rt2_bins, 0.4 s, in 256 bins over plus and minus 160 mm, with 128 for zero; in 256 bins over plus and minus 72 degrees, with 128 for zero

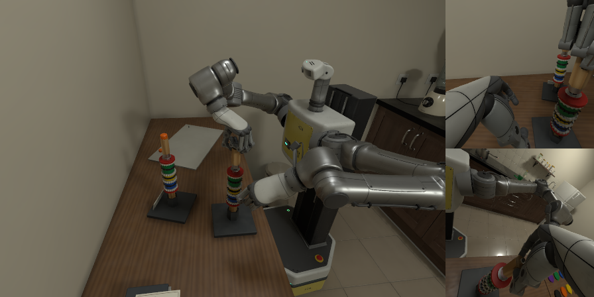R 498 249 327, 0 0 -100, -73 68 0, 12, tips 16 30 122, 18 69 124, 7 47 80, -11 43 72. L 479 372 230, 8 -49 -87, -99 -16 0, 32, tips 14 -17 123, 16 -84 124, 7 -47 80, -11 -43 71. Base. Camera 690 834 710, -21 -83 -52, -97 23 2

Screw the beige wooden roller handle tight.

0 128 128 128 128 128 64 255 129 140 124 130 116 124 128 128 124 128 128 124 128 128 128 128 128 128 178 128 128 128 128 128 128 128 128 128 128 128 128 128 128 128
